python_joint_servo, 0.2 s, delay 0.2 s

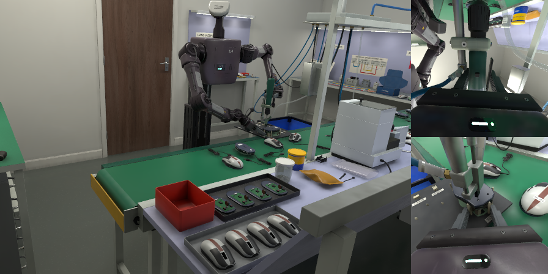R joints 36 9 -115 90 36 -37 -137, 308 218 28, 54 68 -49, 79 -62 1, 49. L joints 76 111 -129 128 14 50 46, 324 224 268, 48 -88 0, 88 48 6, 45. Torso joints 778. Base. Camera 1664 -1310 642, -75 58 -32, 60 80 6
right.servo_j([0.622, 0.148, -2.002, 1.567, 0.623, -0.647, -2.399])
right.gripper.move(0.049)
left.servo_j([1.328, 1.941, -2.259, 2.240, 0.250, 0.866, 0.798])
left.gripper.move(0.045)
torso.move(0.778)
base.move(0.000, 0.000, 0.000)

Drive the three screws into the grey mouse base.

right.servo_j([0.620, 0.153, -1.994, 1.568, 0.609, -0.643, -2.382])
right.gripper.move(0.040)
left.servo_j([1.357, 1.875, -2.245, 2.209, 0.293, 0.829, 0.867])
left.gripper.move(0.042)
